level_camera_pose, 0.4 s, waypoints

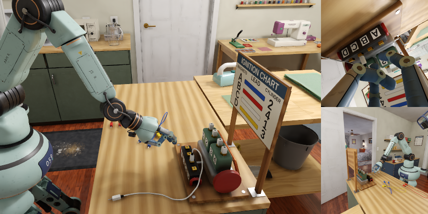R 31 540 681, 75 65 12, 50 -68 54, 26, tips 0 28 103, 15 9 146, -15 8 146. Base. Camera 1514, 0 50 87, 100 1 0
R508635420575565512550432554026t500500500i500500500m500500500 B500500500

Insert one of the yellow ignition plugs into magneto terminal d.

R501635437562578510534462586026i501499501
